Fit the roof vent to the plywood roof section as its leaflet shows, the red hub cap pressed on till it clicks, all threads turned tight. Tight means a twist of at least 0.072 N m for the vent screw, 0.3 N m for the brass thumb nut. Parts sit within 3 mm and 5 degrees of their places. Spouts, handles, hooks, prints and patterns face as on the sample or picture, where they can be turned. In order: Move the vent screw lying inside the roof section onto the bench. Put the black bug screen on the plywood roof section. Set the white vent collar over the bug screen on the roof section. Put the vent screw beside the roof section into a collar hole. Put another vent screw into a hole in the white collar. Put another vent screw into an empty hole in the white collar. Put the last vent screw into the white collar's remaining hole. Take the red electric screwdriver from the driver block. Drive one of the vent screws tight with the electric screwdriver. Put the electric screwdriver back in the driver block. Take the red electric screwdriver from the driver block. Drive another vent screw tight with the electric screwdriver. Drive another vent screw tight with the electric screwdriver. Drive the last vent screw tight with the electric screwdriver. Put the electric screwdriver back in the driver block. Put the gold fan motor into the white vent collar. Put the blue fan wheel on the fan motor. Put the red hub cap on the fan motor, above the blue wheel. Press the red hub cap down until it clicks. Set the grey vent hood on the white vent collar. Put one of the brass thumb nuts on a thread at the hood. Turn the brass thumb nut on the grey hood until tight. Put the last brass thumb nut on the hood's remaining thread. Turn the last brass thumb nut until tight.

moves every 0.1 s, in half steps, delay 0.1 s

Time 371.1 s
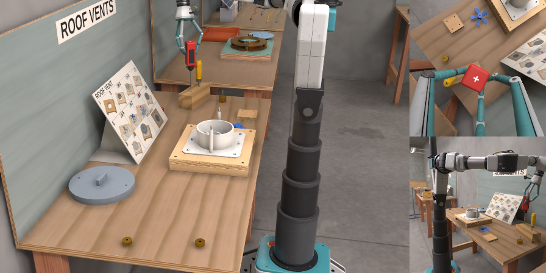C525 R481644776510595472404502473028t500465698i503513693m497513694e566582782

hold
hold
R502498496
R502504496
R502508496
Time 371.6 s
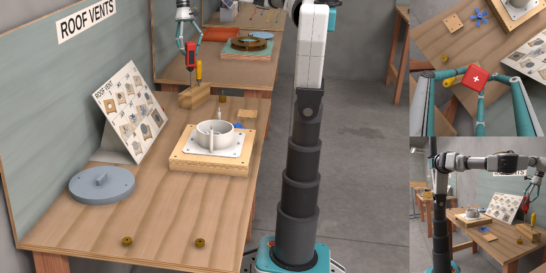C525 R481645776510595472404502473028t500465698i503513693m497513694e566582782

R502510496
R500510497
R502510496
R502510496
R502510496
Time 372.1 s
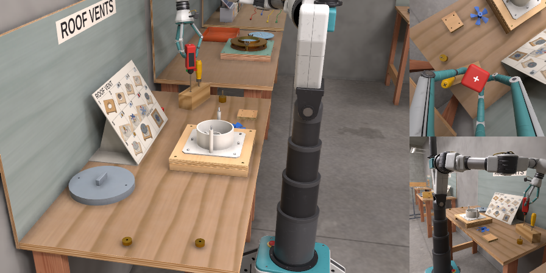C525 R481648776510595472404502473028t500465698i503513693m497513694e566583782

R502510496
R502508496
R502504496
hold
hold
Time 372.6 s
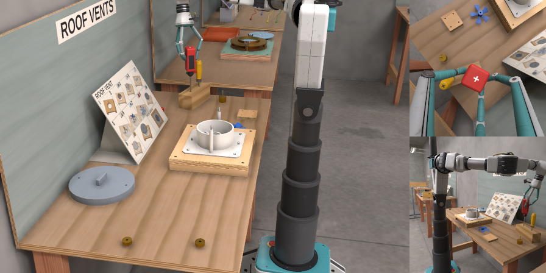C525 R481650776510596472404502473028t500465698i503513693m497513694e566584782

hold
R503510498500504500500
R504524499500508500500e503504500
R504532502500516500500
R504532502500522500500
R504530499503530500500
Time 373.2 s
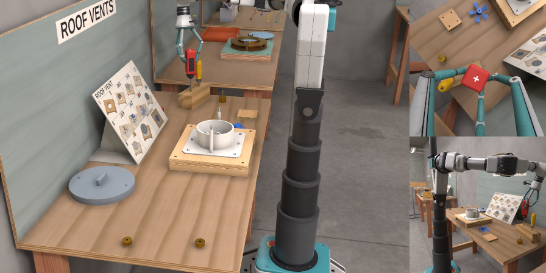C525 R481654776508595471402502478028t500465698i503513693m497513694e567585782

R504528499506536501500
R506524498511542502500
R506522498516546501500
R505516496520546500500
R505514496523546498500
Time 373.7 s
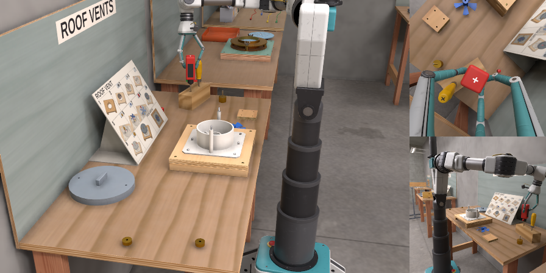C525 R481661777500597476400502505028t500465698i503513693m497513694e574586784

R504510495524546495500
R504506495525544494500
R502502496524538492500
R502498496521532492500
R501496494517526493500
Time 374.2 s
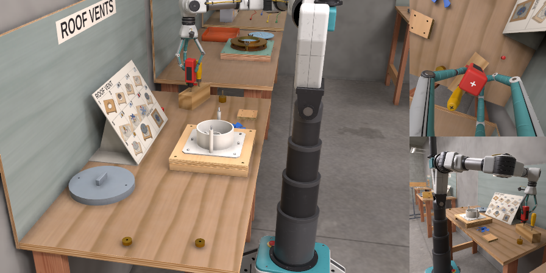C525 R481664778499600493406502535028t500465698i503513693m497513694e574587784

R502496496512518493500
hold
hold
R503496498502502499500
hold
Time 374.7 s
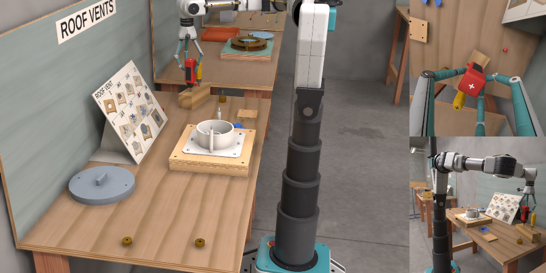C525 R481664778501600499410502544028t500465698i503513693m497513694e573587784

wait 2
R505496496t500527494i485485492m517485491
R506496495t500501500i500500501m500500501
Rt500498500i501500500m499500500
Rt500498500i501500500
R502498496t500498500i501500500m499499499
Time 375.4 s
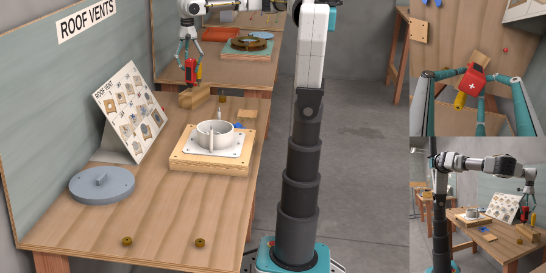C525 R482664778501600499411502545033t500463698i505515694m494515696e573587784

Rt500498500i502500500m499500500
Rt500491501i516504503m485504502
Rt500486501i527510504m469511503
Rt500490501i528507504m469508503
Rt500497501m483503502
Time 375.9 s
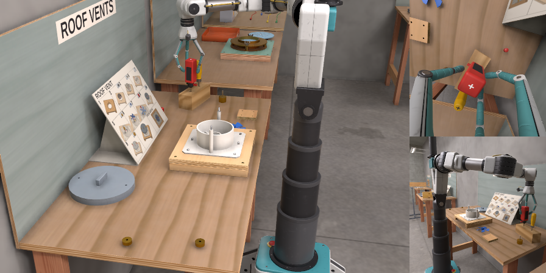C525 R482664778502600499411502545067t500450699i526522697m472522698e573587784

Rt500502500i507499501
Rt500503500i502499501
Rt500504500
Rt500504500m500499500
Rt500504500i501500500
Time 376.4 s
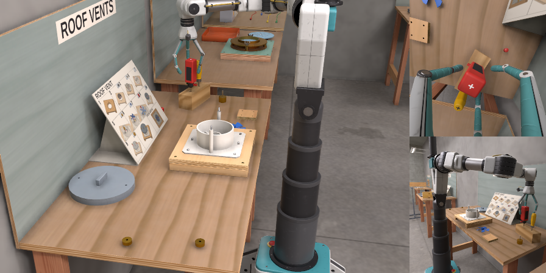C525 R482664778502600499411502545077t500453699i538522699m462523699e573587784

hold
Rt500501500
hold
R503488498
R503466498e501486502
R502438496e502474503
R502410496
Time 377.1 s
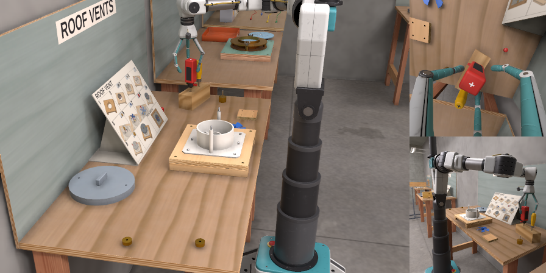C525 R482661778502600499411502545076t500456699i538522699m461522699e573586784

R512394499500498500500t500504500i496498500m504498500
R539392509500494500500t500510500i491495500m509495500
R574404520501486502500t500508499i490494499m510494499
R611424529501480502500t500501500i499500500m501500500
R631462535501476502500t500502500i499499500m502499500
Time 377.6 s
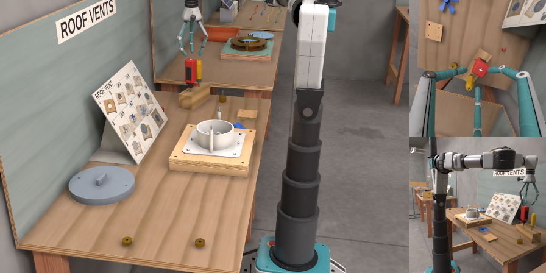C525 R491641781501600500408501539057t500464699i530517699m470517699e582579786

R631520535500476500500t500514497i484490496m517490496
R618576532500478500500t500501500i500500501m501499500
R602614527500480500500t500498501i502502501m497502501
R589632523500484500500
R577642517500486500500
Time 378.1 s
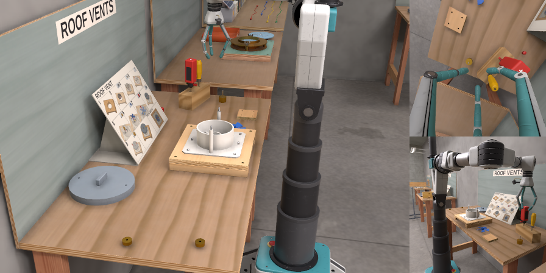C525 R514654788500600500403500525053t500466699i528517699m472516699e606578787

R562646514500490500500
R540640507500492500500
R521622502
R509594498
R503564498
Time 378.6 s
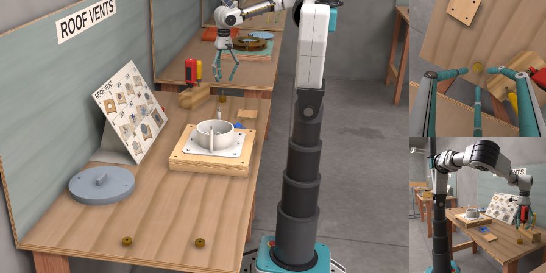C525 R522679790500600500402501520053t500467699i528517699m471517699e610580787

hold
hold
hold
hold
R500518500
R498540501
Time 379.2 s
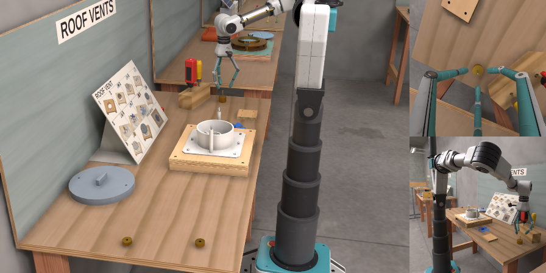C525 R522686790500600500402500520053t500467699i528517699m471517699e609582787

R498562501
R500570500e474514502
R502564499
R502546499501502502500
R503528498
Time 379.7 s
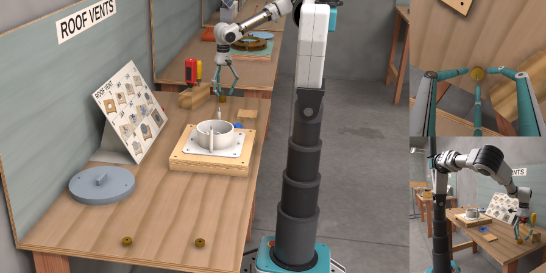C525 R521698790500600500402500520053t500467699i528517699m471517699e604584787

hold
hold
hold
hold
Rt500505500i496497500m505497500
Rt500511500i491494500m509494500
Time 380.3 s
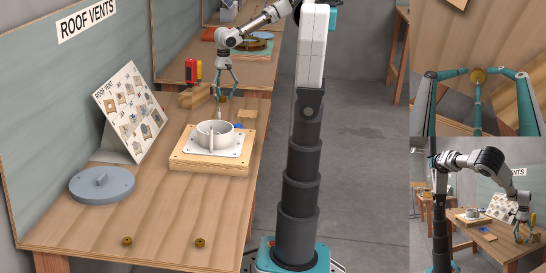C525 R522701790500600500402500521053t500467699i528517699m472517699e604585787

Rt500503499i496497499m504497499
Rt500509498i488493497m512493497
Rt500504500i498499500m503499500
Rt500504500i495497500m505498500
Rt500509497i486492496m513492496
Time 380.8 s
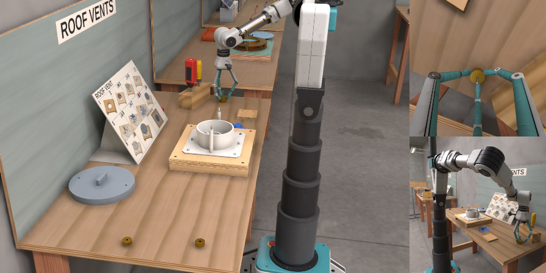C525 R522701790500600500402500521034t500476699i520512699m480512699e604585787

R500498497t500516494i477486491m522486491
Ri478487491
Rm521488492
hold
hold
R502476499
